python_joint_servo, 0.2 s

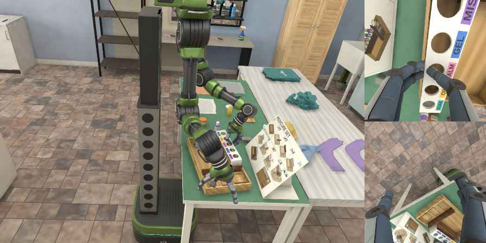R joints 80 0 111 31 -85 132, 208 -621 1075, 0 0 -100, -88 47 0, 126, tips 0 -75 146, 12 74 147, -12 74 147. L joints -42 17 65 29 -104 56, 383 -109 928, 6 3 -100, -98 -21 -7, 0, tips 0 9 145, 12 -7 146, -12 -7 146. Torso joints 845. Base. Camera 10 -1308 1866, 4 83 -56, 100 -1 7
right.servo_j([1.399, 0.000, 1.939, 0.538, -1.480, 2.308])
right.gripper.move(0.126)
right.move_thumb(0.000, -0.075, 0.146)
right.move_index(0.012, 0.074, 0.147)
right.move_middle(-0.012, 0.074, 0.147)
left.servo_j([-0.732, 0.295, 1.142, 0.504, -1.821, 0.978])
left.gripper.move(0.000)
left.move_thumb(0.000, 0.009, 0.145)
left.move_index(0.012, -0.007, 0.146)
left.move_middle(-0.012, -0.007, 0.146)
torso.move(0.845)
base.move(0.000, 0.000, 0.000)

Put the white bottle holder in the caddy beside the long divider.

left.servo_j([-0.732, 0.302, 1.106, 0.501, -1.795, 0.963])
left.move_thumb(0.000, -0.016, 0.130)
left.move_index(0.012, 0.015, 0.133)
left.move_middle(-0.012, 0.014, 0.134)
